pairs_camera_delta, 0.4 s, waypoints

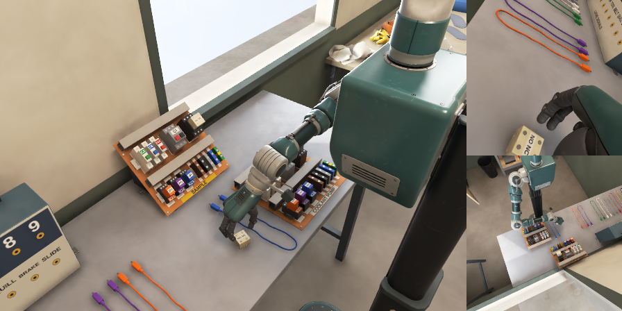R 23 212 1029, 3 75 66, -85 37 -39, 49, tips 16 15 124, 24 78 125, 6 79 125, -10 40 66, -21 39 60. Base. Camera 883, -3 -76 -65

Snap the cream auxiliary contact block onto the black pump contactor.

position x=+0 y=+2 z=+0 rotation rx=-0.2 ry=-0.5 rz=+0.0 grip=+1 thumb thumb_x=+0 thumb_y=-1 thumb_z=+0 index index_x=+0 index_y=+0 index_z=+0 ring ring_x=+0 ring_y=+0 ring_z=+0 little little_x=+0 little_y=+0 little_z=+0 | base forward=+0 left=+0 turn_left=+0.0
